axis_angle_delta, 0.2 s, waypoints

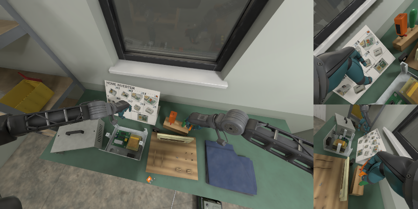R 451 -134 273, -1 1 -100, 41 91 0, 4, tips 15 38 124, 23 57 125, 7 57 125, -10 43 56. L 476 257 231, -1 0 -100, -94 35 1, 26, tips 15 -18 124, 15 -75 126, 7 -43 74, -10 -41 66. Base. Head 11 59. Camera 227 13 829, 51 10 -86, 20 -98 0

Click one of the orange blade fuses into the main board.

right position: 0.2 0.5 0.1; rotation: 0.02 0.00 1.00 9.5; gripper: 0.0; thumb: 0.2 2.1 -0.8; index: -0.1 -1.0 -0.4; middle: -0.1 -1.2 -0.6; ring: 0.0 0.0 0.0
left position: 0.0 0.0 0.0; gripper: 2.6; thumb: 0.0 0.0 0.0; middle: 0.0 0.0 0.0; ring: 0.0 0.0 0.0
base: 0.0 0.0 0.0
head: 0.1 0.0
